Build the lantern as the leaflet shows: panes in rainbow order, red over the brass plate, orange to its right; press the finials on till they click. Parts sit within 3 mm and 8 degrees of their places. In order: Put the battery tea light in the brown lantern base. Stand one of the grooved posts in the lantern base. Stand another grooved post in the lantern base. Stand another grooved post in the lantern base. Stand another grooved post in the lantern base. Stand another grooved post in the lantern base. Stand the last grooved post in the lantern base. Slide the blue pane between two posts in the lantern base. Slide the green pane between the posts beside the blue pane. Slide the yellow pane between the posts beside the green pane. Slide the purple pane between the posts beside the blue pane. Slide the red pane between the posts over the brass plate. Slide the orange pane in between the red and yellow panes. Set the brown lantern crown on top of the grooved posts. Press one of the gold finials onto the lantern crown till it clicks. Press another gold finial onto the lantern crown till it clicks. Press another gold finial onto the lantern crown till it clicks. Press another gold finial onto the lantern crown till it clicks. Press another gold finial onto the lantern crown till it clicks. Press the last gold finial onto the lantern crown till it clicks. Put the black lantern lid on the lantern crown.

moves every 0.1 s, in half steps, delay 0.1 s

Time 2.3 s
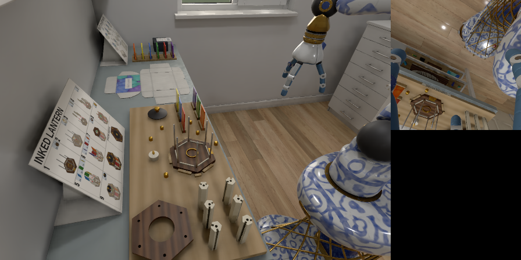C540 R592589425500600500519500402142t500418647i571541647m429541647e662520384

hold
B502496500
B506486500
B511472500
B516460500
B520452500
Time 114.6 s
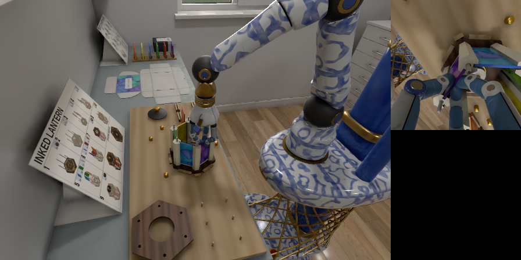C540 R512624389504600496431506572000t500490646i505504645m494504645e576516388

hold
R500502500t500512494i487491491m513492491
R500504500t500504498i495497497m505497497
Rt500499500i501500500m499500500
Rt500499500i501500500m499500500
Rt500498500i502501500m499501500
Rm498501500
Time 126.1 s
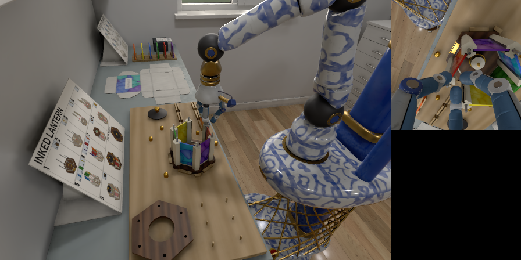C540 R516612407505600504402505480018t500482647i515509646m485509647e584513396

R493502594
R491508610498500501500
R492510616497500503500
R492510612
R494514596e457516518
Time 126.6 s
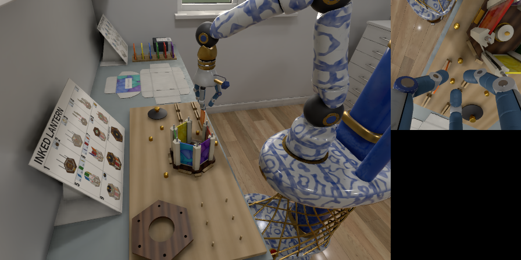C540 R514614435503600500402503479026t500480647i518510647m482511647e576515402

R493520571501500502500
R495526542
R499528521
R500518504
hold
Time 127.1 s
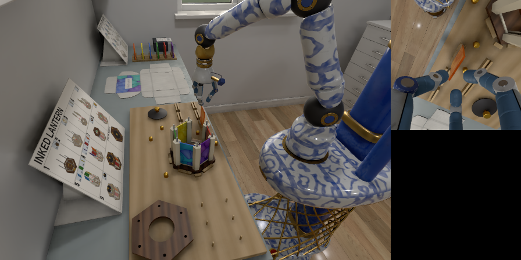C540 R513620446503600500402503479026t500479647i518510647m482511647e569518404

R500498500
hold
R500504500
R498514496499498498500
R497524495
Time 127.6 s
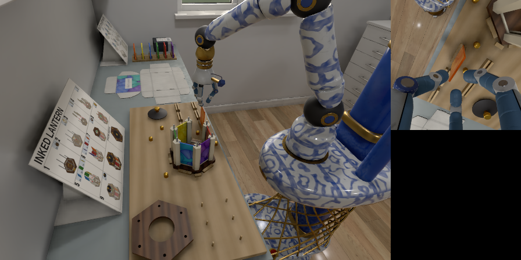C540 R513621446503600500402503479026t500479647i518510647m482511647e568519405

R498530496
R501532497t500505500i497498500m504498500
R501528497t500506500i496498500m505497500
R499522498t500506500i496498500
R500512500t500506500i496497500m505497500
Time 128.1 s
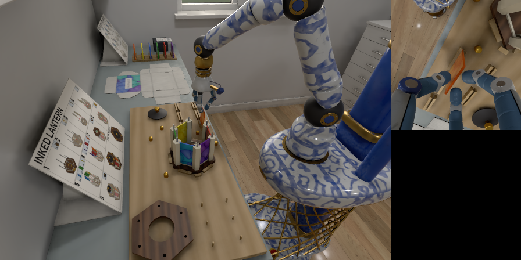C540 R512628445503600500402503479016t500485647i515509647m486508647e565521405

Rt500506500i496497500m505497500
Rt500506500i496497500m505497500
Rt500502500i495497500m505497500
Rt500501499i495497500m500499499
Ri494496499
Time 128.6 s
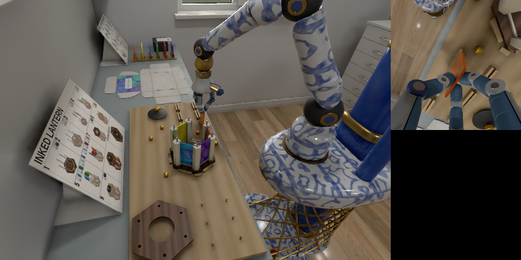C540 R513629445503600500402503479007t500489648i510506648m490506648e565521405

Ri494496499
Rt500507497i494496496m507495497
Rt500514493i488492491m515491492
Rt500519489i483488486m520488487
R500492500i482488486m519488487
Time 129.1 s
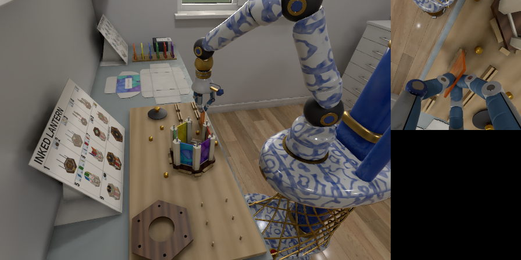C540 R513629445503600500402503479001t500490647i505505646m494505645e565521405

R500474500m517488487
R499452498500498500500
R500432496500496500500
R499418489500490500500
R496416473501476502500
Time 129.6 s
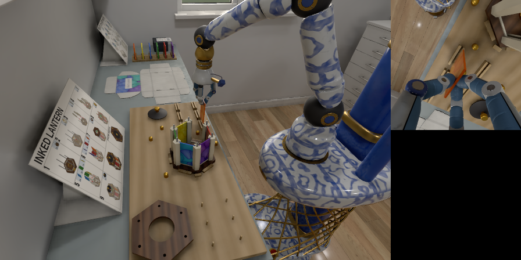C540 R512615444503600501403503475000t500491647i505505646m494505645e572517404

R494420454501460502500
R493432437502444504500
R490444427504434505500
R491450423506430504500
R491452423505432502500
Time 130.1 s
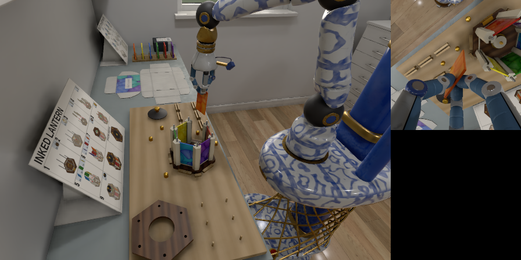C540 R510597427497600504429501429000t500491647i505505646m494505645e585512400

R492456431505438502500
R493464442505446502500
R494482454503460501500
R496504469503474501500
R498526486500486500500
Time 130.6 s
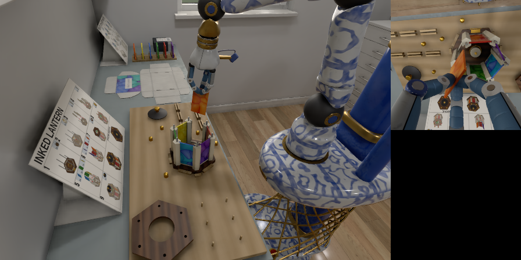C540 R508590413493600507466504406000t500491647i505505646m494505645e591511398

R500532496
R500520500500500500500
R500506500
hold
hold
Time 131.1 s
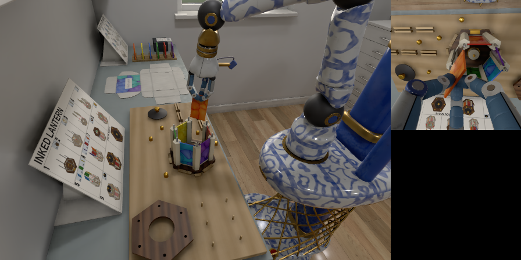C540 R508595413493600507468504405000t500491647i505505646m494505645e590511398

hold
R498504501502496499500
R498508501
R498510501502498499500
R501510502
R500510500
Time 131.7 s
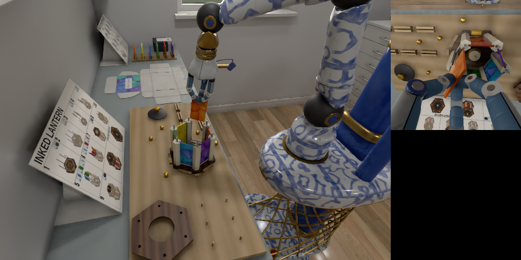C540 R508597413494600508470506405000t500491647i505505646m494505645e589512398

R500510500
R502508499
R502506499
R500506500499500498500
R498508501498500496500
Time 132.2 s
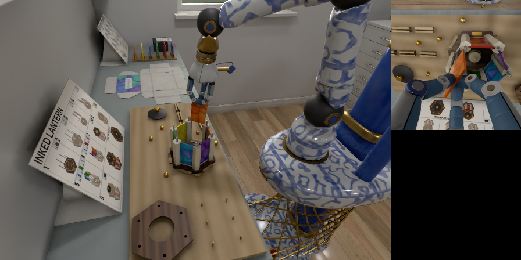C540 R508599413494600508470506405000t500491647i505505646m494505645e588512398

R496510502498500496500
R496508502500500496500
R496504502
hold
hold
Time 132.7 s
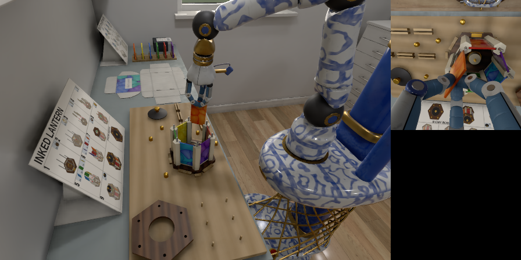C540 R507601413497600507471506405000t500491647i505505646m494505645e585512397

R496512502498500496500
R494530501497500495500
R494548501497500495500
R498558501
R500564500
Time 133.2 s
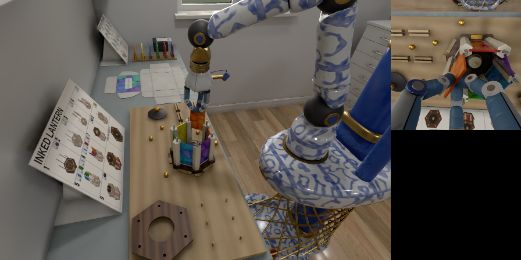C540 R506610413501600506471506405000t500491647i505505646m494505645e578514397

R500562500
R500548500
R500534500
R502524499
R502518499
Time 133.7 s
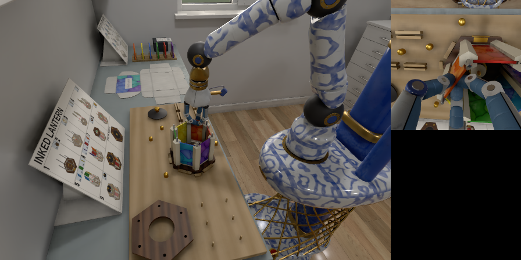C540 R506623413501600506471506405000t500491647i505505646m494505645e573516397

R500510500
hold
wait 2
R500502500t500509495i491494494m509494494
R500504500t500501500i499500500m501500500
Rt500499500i501500500m499500500
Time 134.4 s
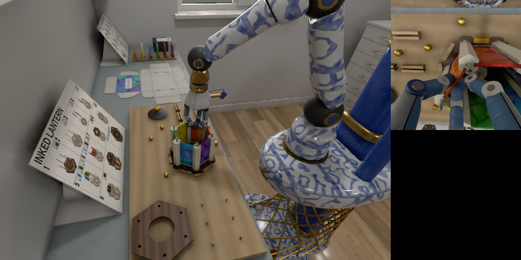C540 R506624413501600506471506405001t500490647i506505646m494505645e572517397

Rt500499500i501500500m499500500
Rt500498499i502500499m498500499
Rt500498499i502501499m498501499
Rt500496500i503502500m498501500
Rt500497500
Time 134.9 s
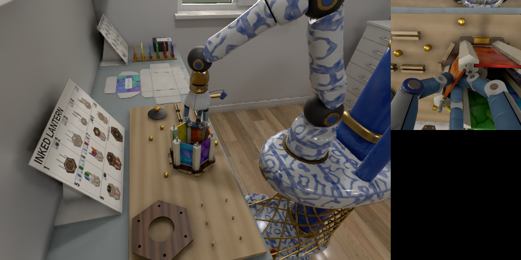C540 R506625413501600506471506405008t500486647i509507646m491507645e572517397

R500494500t500499500i503501501m498501501
R500476500i503500500m497501501
R500454500
R497436495i502500500
R494434478t500497500i504502501m495502501
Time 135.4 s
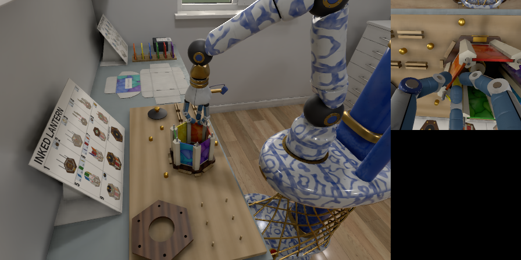C540 R506616413500600506471506405013t500485647i512508646m488508646e577515397

R487456453t500491500i509505500m491504500
R481484430t500486500i513507500m487507500
R471506405497500499500t500483500i515508500m485509500
R468518389t500483500i516509500m484509500
R468522383496500500500t500483500i516509500m484509500
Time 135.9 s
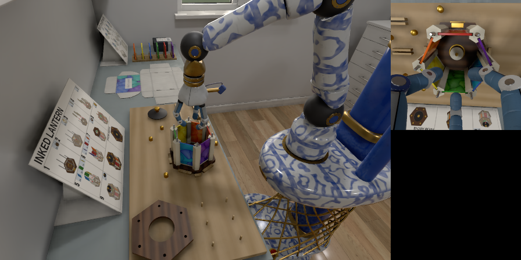C540 R500612392501600505471505405052t500465647i529517647m471517647e574516392

R467522381t500483500i516509500m484509500e462522456
R467522381496500502500t500483500i516509500m484509500
R469522380496500502500t500482500i516509500m484509500
R467522381t500482500i516510500m484509500
R467522381496500502500t500485500i516509500m484509500
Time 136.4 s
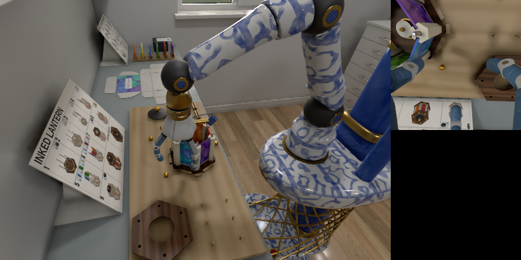C540 R491617360501600503470504405109t500437647i554531647m447531647e562524380

R467524381t500483500i516509500m484509500
R469524386496500502500i512507499m488507499
R470532397496502500500t500492499
R476540414t500496499
R482548442496500502500t500498500m499501500
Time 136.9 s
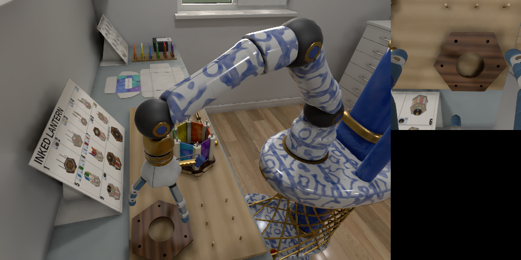C540 R483626331502600502469502405142t500418647i570541646m430540646e551538366

R489550467
R493548485
R497540495
R499520498
R500504500
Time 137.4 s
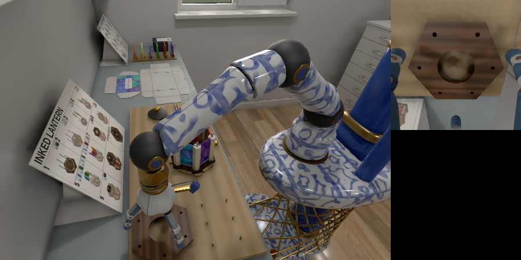C540 R481636326501600501470501405142t500417647i570541646m429541646e547544362

hold
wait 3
Rt500498498i503502499m498501499
Rt500490494i510506495m490505495
Rt500481487i518510488m482510488
Rt500478483i520512484m479512484
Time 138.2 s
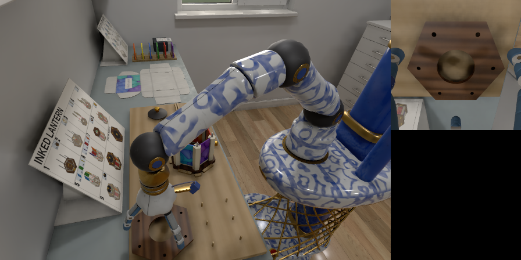C540 R481636326500600501470501405142t500411643i577544644m423544644e547544362

Rt500484487i516509487m484509487
Rt500492492m491505492
Rt500497497
hold
Rt500501501i499499500m501500500
